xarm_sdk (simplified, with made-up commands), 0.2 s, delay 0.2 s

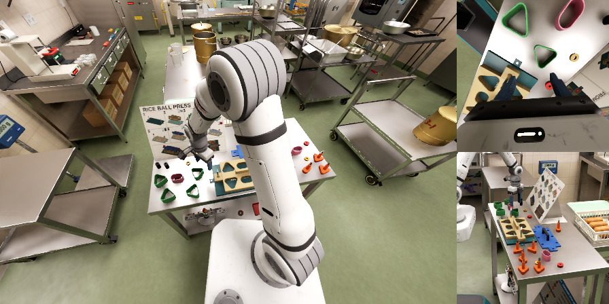R 419 294 109, 1 0 -100, 59 81 0, 71. Camera -1 154 735, 62 3 -78, 5 -100 0
arm.set_servo_cartesian([419.4, 294.3, 109.3, 180.0, 0.4, 143.8])
arm.set_gripper_position(551)

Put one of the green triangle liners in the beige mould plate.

arm.set_servo_cartesian([417.7, 343.2, 68.4, 179.6, 0.0, 153.3])
